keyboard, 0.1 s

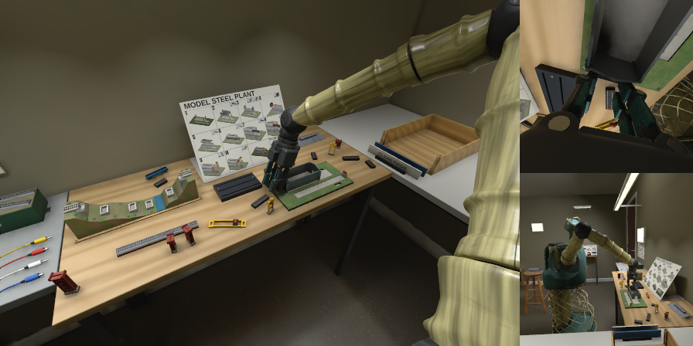R 45 527 627, -26 95 -15, 48 0 -88, 34. Base. Head -22 38. Camera 573, 0 61 79, 100 0 0

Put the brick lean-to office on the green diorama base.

> w1 x8
